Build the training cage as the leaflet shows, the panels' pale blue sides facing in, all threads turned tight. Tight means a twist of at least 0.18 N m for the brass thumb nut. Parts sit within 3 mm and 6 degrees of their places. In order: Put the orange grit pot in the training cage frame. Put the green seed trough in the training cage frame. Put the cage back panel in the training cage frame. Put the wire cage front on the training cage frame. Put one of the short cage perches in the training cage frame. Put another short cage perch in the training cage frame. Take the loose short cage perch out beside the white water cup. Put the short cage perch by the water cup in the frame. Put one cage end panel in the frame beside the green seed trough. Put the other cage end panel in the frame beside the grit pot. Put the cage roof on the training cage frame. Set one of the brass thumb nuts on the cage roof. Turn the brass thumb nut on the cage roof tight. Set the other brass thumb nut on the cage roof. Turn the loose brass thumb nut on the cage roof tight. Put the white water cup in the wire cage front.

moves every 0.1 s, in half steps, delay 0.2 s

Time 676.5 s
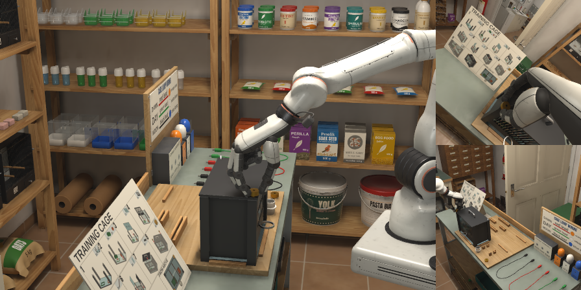C519 R523658637501600499400501505018t521547676i533586678m509587677r485561579l469560572e653570669

R500498500502574501500
R499498502503586499500
R499498502501596498500t504528490i497486495m499487495
R499498502501600498500
R499498502501602496500
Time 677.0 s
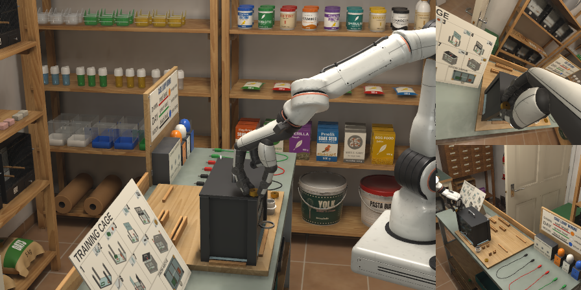C519 R523658637500600499424501565018t521547676i534586678m509586677r485561579l469560572e641569666

R499498502501606496500
R499498502501604496500
R501498503501604498500
R501498503499602497500t503523492i498489496m500490496
R501498503499574497500t501509498i499496499m500496499
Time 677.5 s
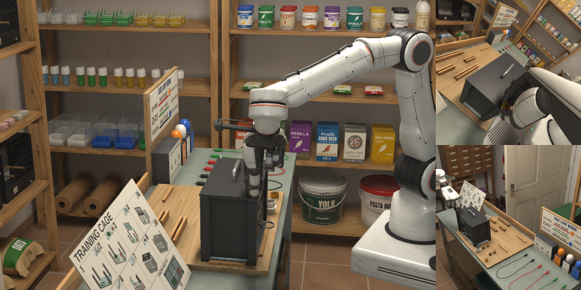C519 R522658637499600500511500599017t521547676i533586678m509586677r485561579l469559572e614573652

R501498503499540497500t500499500i500501500m500501500
R504498501498516499500t500499500i500501500
R504500501498506499500t501499500i500502500m500502500
Rt501499500i500502500m500502500
Rt500497500i500504500m500503500
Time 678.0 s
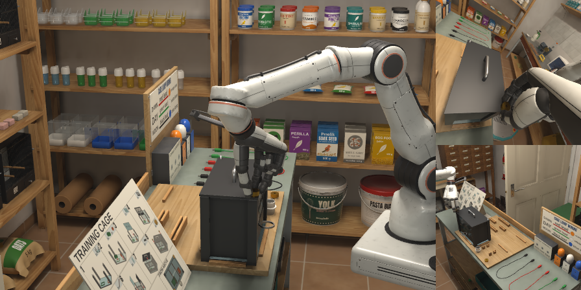C519 R522658638500600500564500577022t521544677i533587678m509588678r485561579l469559572e599579648

R502498501i500502500
R502498501500494500500r500499501l500499501
R502496501500460500500i500501500m500501500r501498506l500498505
R504496501500422500500r501498505l500498504
R504494500500404500500r501498509l501498507
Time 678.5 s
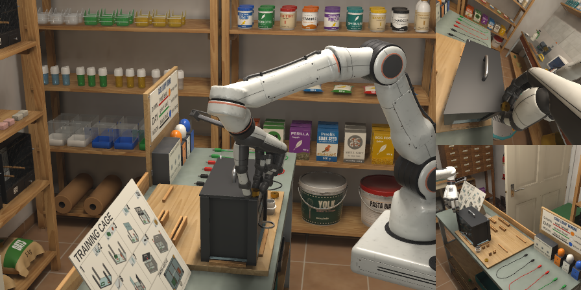C519 R522658638500600500563500578028t521541677i533590678m509591678r485561580l469559572e599579648

R504492500499398502500r499499507l501500505
R503494499499398502500r499499506l500501504
R504496501499398502500l500500502
R504498501501398503500r500500502l500500502
R504496501499398504500r500500502
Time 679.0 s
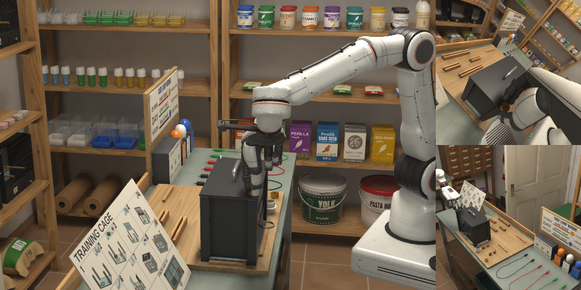C519 R522658637502600499482501598029t521541677i533592678m509592678r486557591l469557581e621571655

R504496501499404504500l501499501
R504498501499410504500l501499501
R504498501499422504500l501499501
R503496503497434503500l501499501
R503496503497442501500
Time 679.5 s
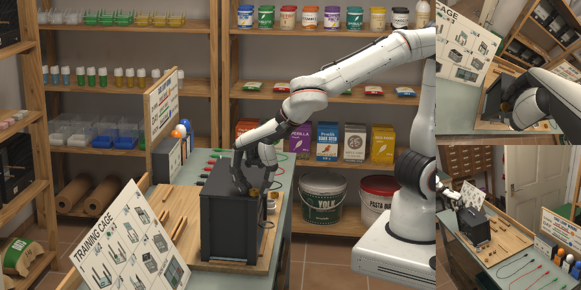C519 R522658637502600501410501544029t521541677i533592678m509592678r486557594l469556583e645569668

R503498503499450502500
R501498503497456503500
R500498504497458503500
R500498504497460501500
R501498503498460499500
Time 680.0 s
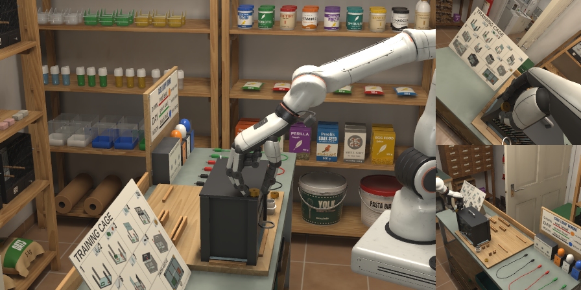C519 R523658637501600501400501492029t521541677i533592678m509592678r486557594l470555584e653570668

R501498503498460499500
R501498503497458501500
R499498502497454501500
R499498502498450499500
R501500503498446499500
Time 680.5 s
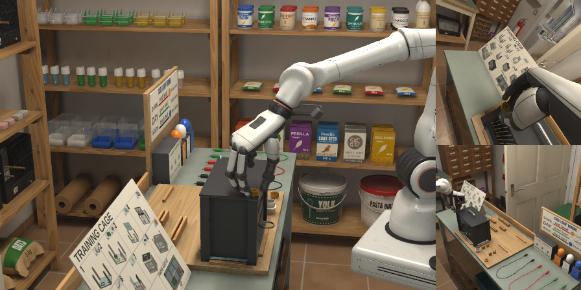C519 R523658637501600500411501454029t521541677i533592678m509592678r486557594l470555584e650570665

R501500503498440499500
R501500503498434499500
R499502502499428497500t500502500m500499500
R499504504499420497500t500506500i501496500m500495500
R500504504499416497500
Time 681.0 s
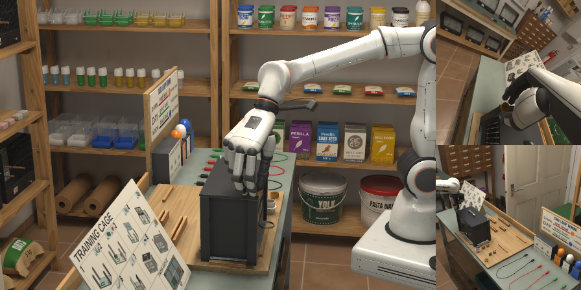C519 R523657637499600500448500415029t521541677i533592678m509592678r486557594l470555584e636569664

R500502504499440497500t500501500i500495500m500495500
Ri500495500m500499500
R502500501500496496500i500495500
R504500501t500505498i500499499m500498499
Rt502521494i498493497m500491496r500500497l500501498
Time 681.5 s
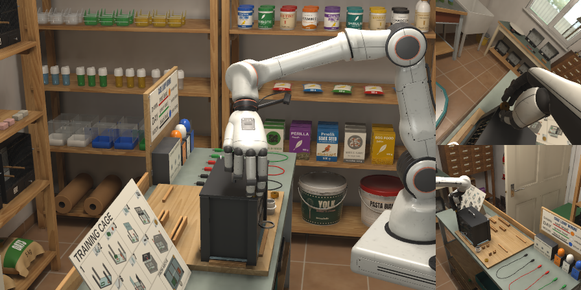C519 R522658638499600499502500400022t522543677i534586678m509586678r486557594l470555584e617571666

Rt504535487i497486494m499484493r500500496l501500496
R504498501500506500500t505541483i497482493m499481491r500500496l501501496
R504498500500516500500t504540484r500500496l501501496
R504496500500540500500t504539484r500500496l501501497
R503496499500566500500r500501496l500501497
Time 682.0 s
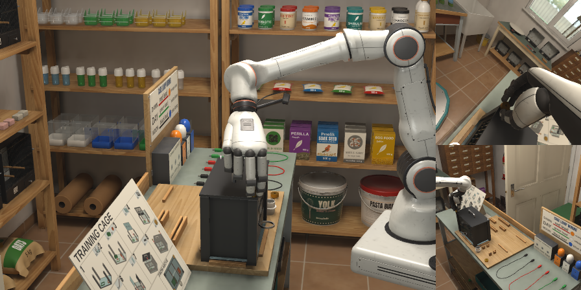C519 R522659638501600500501500400016t522547676i534585677m509585677r486557590l470556581e617571666

R505496498499576502500r500501496l500501497
R503496497500574504500
R503496497501570503500t508538485r500501496l500501497
R503496499499564502500
R503496499499558502500
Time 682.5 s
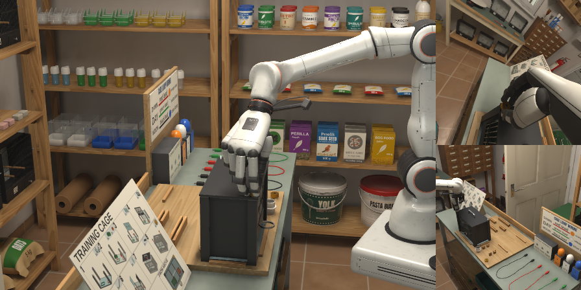C519 R522659638501600500447501415015t519548676i535583677m509584677r486558584l470558576e635569664

R503496499501552503500t509538485r499502498l500501498
R503496499501548503500
R503496499501544503500
R501496498501540503500t509538484i495483493r500502499
R501496498501540503500
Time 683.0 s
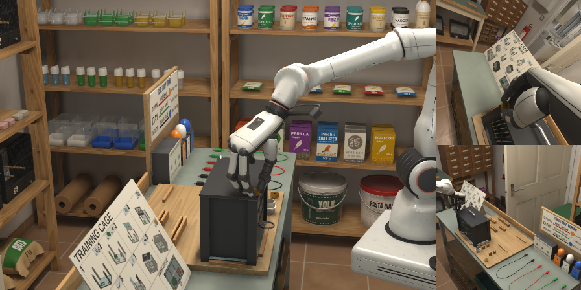C519 R523659638501600499411501454015t519548676i535584677m509585677r486560580l469560572e649570665

R501496498502540501500
R501496498502538501500
R501496498500540500500
R501498498500542500500
R501498498502548501500
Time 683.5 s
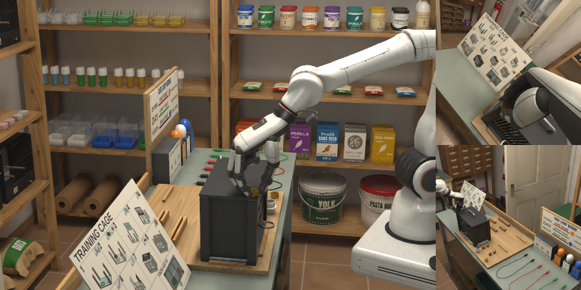C519 R523659638501600500400501490015t521548676i534585677m509585677r486561580l469560572e653570668

R501496498502556501500
R500496500502558501500
R500496500502556501500
R500496500500556500500
R500496500501556498500
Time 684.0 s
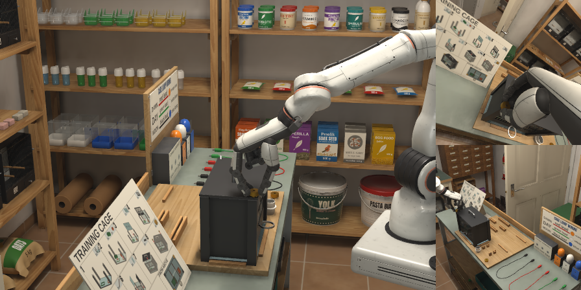C519 R523659638500600499407501537015t521548676i534585677m509585677r486561580l469560572e648570669

R499496502501558498500
R499496502503556499500
R499496502503556499500
R499496502501556498500
R499496502500556500500
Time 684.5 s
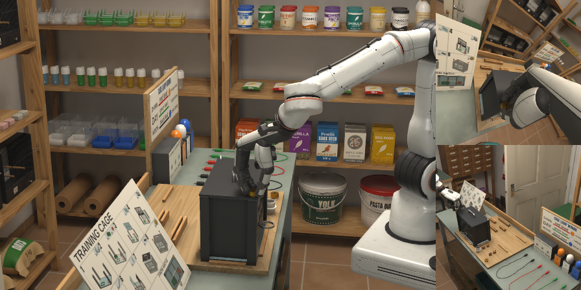C519 R523659637500600500439500579015t522548676i534585677m509585677r486561580l469560572e635569663

R499496502500556500500
R499496502501558498500
R499496502501558498500
R499496502501556498500
R501496503500556500500
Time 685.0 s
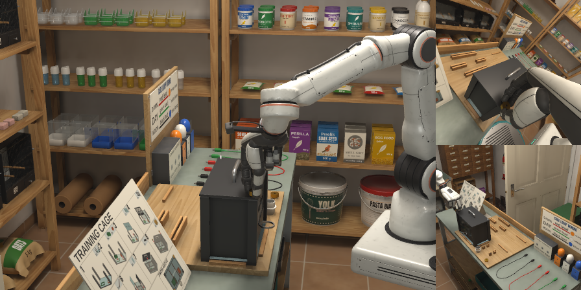C519 R522659637500600500487500599015t521548676i534585677m509585677r486561580l469560572e620571655

R501496503500558500500
R501496503498556499500t510537485i497482493m499480491
R503498503498556499500
R504496501500556500500
R504496501501540498500t513537485m499480490
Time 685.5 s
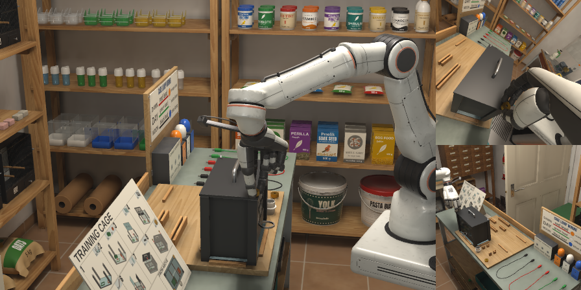C519 R522659637500600500540500592014t518549676i534583677m509586678r486561580l469560572e606576649

hold
R504496501498504499500t516537485i495484494m499479490
hold
Rt515533487i496485494m499481491
Rt507516495i498493497m499491496
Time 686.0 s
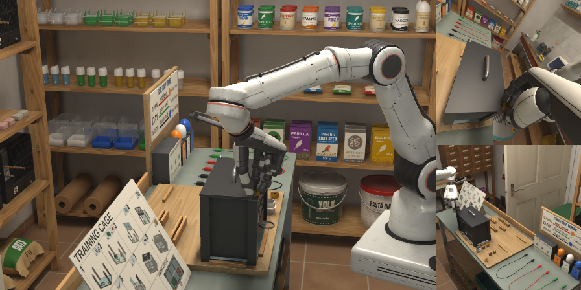C519 R522659638501600500563500577014t516549676i535582677m509586678r486561580l469560572e599579648

Rt499500500i501500500m499500500
R504494500t500499500i500501500m500501500
Rt500499500i500502500m500501500
Rt501499500i499502500m500502500
Rt501497500i500503500m500503500
Rt503494500i499506500m500504500r500497504l501498505
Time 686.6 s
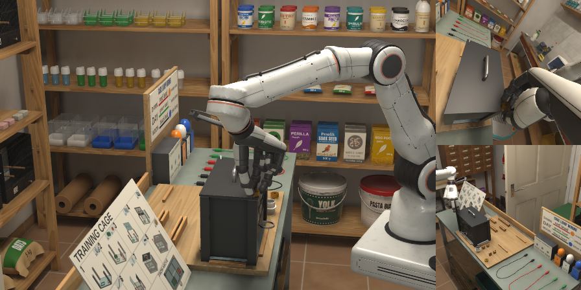C519 R522658637501600500564500577019t516546676i536585677m509588678r486561580l469560572e599579648

Rt504496500i499507500r500498505l500498504
R503492503i498504501r500497509l501497508
R503466503t502500501i499500501r500499506l500499505
R505444515500494500500t501498501i500501501m500502500r500500505l500500504
R512442546500478500500i500501500r500500503l501500502
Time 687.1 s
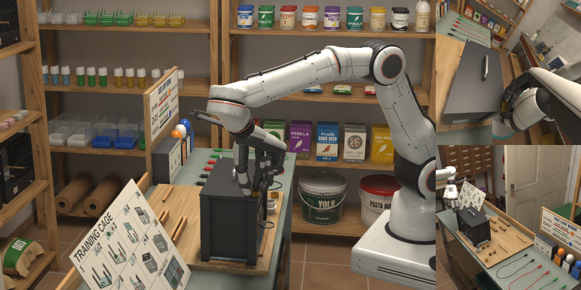C519 R522658637501600500564500577030t520541676i534593678m509592678r486558586l469557577e599579648

R518456578500464500500r500500503l501500502
R525476600500456500500t501499500r500500503l501500502
R524498607502450501500r500499502l500500502
R524510608502450501500l500499502
R525514605502452501500
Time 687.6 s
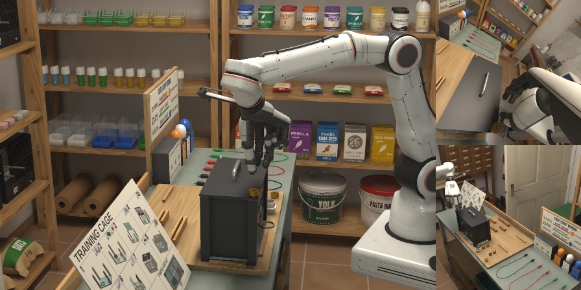C519 R525646652501600499544501590033t521539677i534594678m509594678r486558592l470556583e612573655

R524518607504450501500
R525518605504450501500l501500500
R527518605504452501500
R527518605503452503500
R525520605501452503500
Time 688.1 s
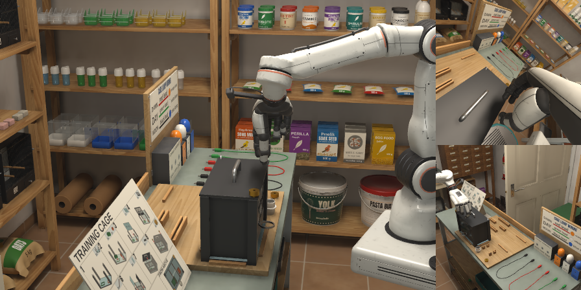C519 R531650681501600498497502600034t521539677i534594678m509594678r486557594l470555585e638569664

R525518605504452501500
R524518602504454501500
R522518595503456503500
R520518585503462503500
R518516578503466503500
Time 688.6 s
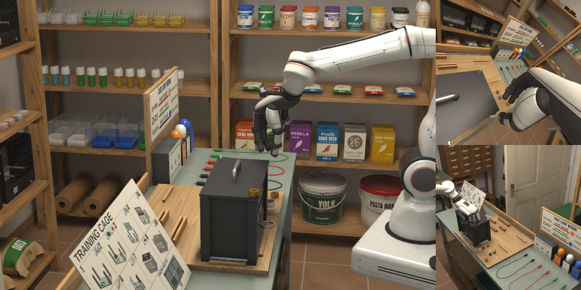C519 R537656709502600498452503588034t521539677i534594678m509594678r486557594l470556584e655571660

R517518571503468503500
R516524567503472503500
R513532563503474503500
R512536561502474501500
R513550559502476501500
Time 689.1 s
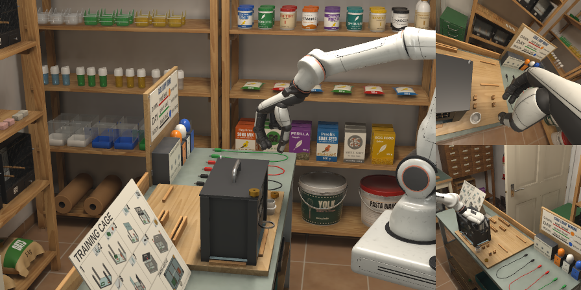C519 R542661729501600498426502567034t521539677i534594678m509594678r486557594l470556584e651571655

R513564555501476503500
R513580548501478503500
R512592541501484503500
R508602529502488501500
R506604517502494501500
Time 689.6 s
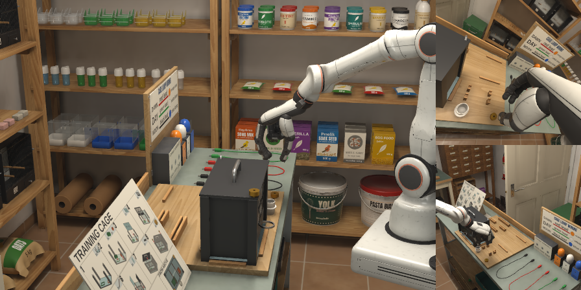C519 R544676744500600499412501547034t521539677i534594678m509594678r486557594l470556584e638569663

R504594506
R504568501
R503540499502500501500
hold
hold
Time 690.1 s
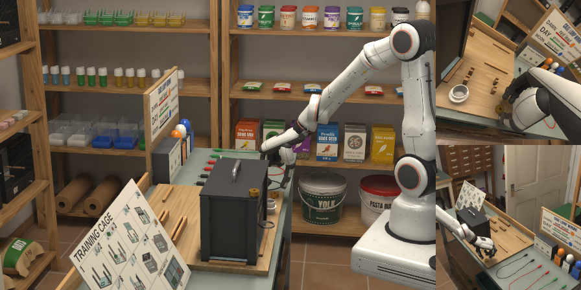C519 R545701749500600499409501542034t521539677i534594678m509594678r486557594l470556584e627571678

R501498498
hold
hold
hold
hold
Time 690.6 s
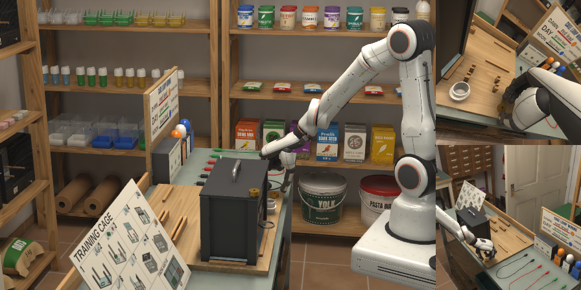C519 R545703749500600500409500542034t521539677i534594678m509594678r486557594l470556584e626571679

R499500497
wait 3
R503508499
R503518499t500504500i500497500m500496500
R500522500t500506500i500491500m500494500
R500520500t500506500i500494500m500494500
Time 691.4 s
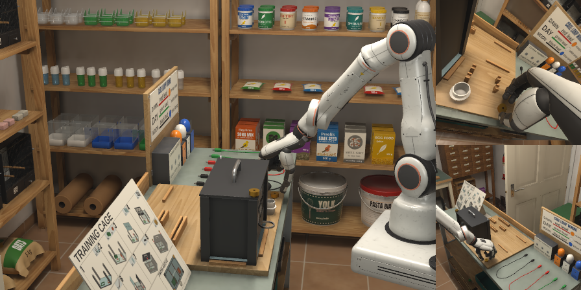C519 R545704748500600500409500542034t521539677i534594678m509594678r486557594l470556584e626571679

R503512499499500502500t500505500i500494500m500494500
R503502499t500506498i499496499m500497498
Rt502520493i498489496m500491495r500501497l500500497
Rt503533487i497483494m499486493r500500496l501500496
Rt504537485i497481493m499483493r500500496
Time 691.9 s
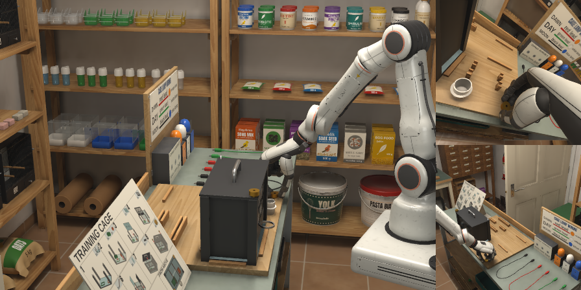C519 R545708748500600499409500542020t521545677i534586679m509586678r486557594l470556584e624572682

Ri497480492m499483492r500500496l501501496
Rm500482492r500500496
Rr500501496l500501497
Rr500501496l500501497
Rt503533487i496483494m499484493r499501496l500501497
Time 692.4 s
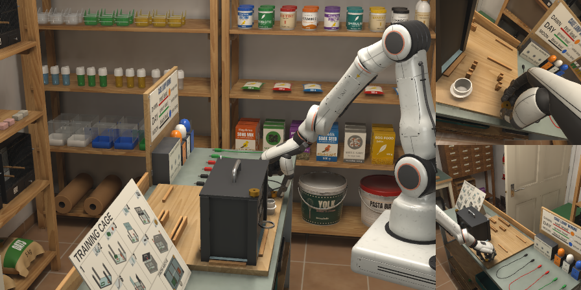C519 R545708748500600499409500542014t522549675i535584677m508586677r486557587l470557578e624572682

Rt502526491i496487496m499487495r499501496l500501497
R501488498t502524492m499488495r499501497l500501497
R499474497500498500500r500502498
R490454492500488500500i497486495r500502498l500501499
R481436484500476500500
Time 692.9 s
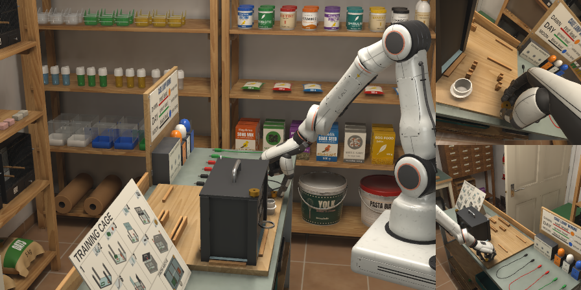C519 R545708748499600499409500542015t522549676i534585678m509586677r486558581l469558574e624572681

R471428471500460500500t502528490i497484494m500486494r499502499
R462426461498446499500t503532487i496482493m499484492
R456430459498440499500t503535485i496481492m499482491
R454434458498438499500m499482492
R452436457497438501500
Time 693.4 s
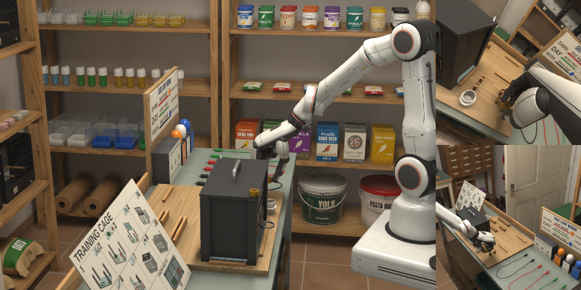C519 R539691742500600500401500514015t522549676i534584678m508586677r485561580l469559572e627570676

R452438457496438500500
R454440458496438500500
R452440457496438500500
R452438457496438500500
R454440458498440499500
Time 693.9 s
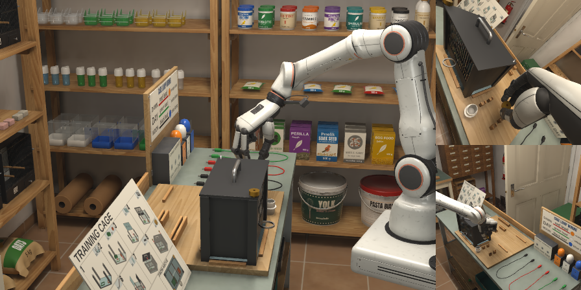C519 R526674731500600500410500457014t522550675i534584678m508586677r485561580l469559572e621572681

R452440457498440499500
R453438455496438500500
R451440455496438499500
R453446455496440499500
R453460455496440499500
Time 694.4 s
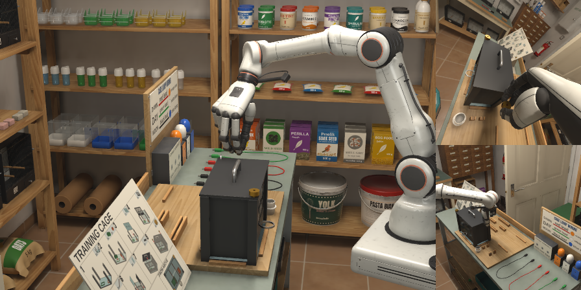C519 R513657720500600500448500414014t522550675i534584678m507586677r485561580l469559572e606578688

R458478460498444499500
R470508468498460499500
R484530481498478499500
R494530493t502534486i496480492
R501516498498498499500
